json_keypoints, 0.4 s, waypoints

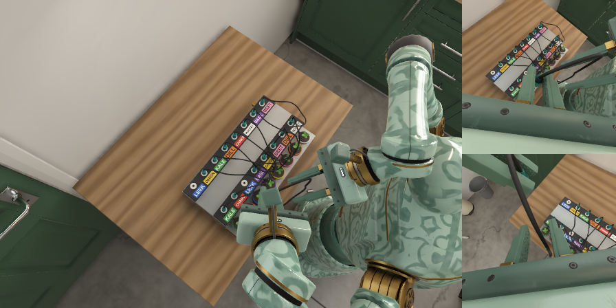R 418 140 439, 58 40 -71, 58 -82 0, 30. L 471 181 470, 18 -69 -70, -97 -26 0, 12. Base. Camera 522 321 1030, 8 -32 -95, -92 -38 5
{"right": {"points": [348.3, 91.5, 523.4, 403.4, 160.5, 438.4, 432.3, 119.7, 438.6]}, "left": {"points": [449.0, 263.0, 554.6, 455.1, 176.5, 470.1, 486.5, 184.9, 470.0]}, "base": [0.0, 0.0, 0.000]}

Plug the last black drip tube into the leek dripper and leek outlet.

{"right": {"points": [343.3, 88.4, 516.4, 398.4, 156.6, 430.7, 427.2, 115.7, 431.3]}, "left": {"points": [450.1, 261.6, 622.6, 462.2, 176.7, 538.1, 481.5, 181.9, 538.1]}, "base": [0.0, -0.1, 0.000]}
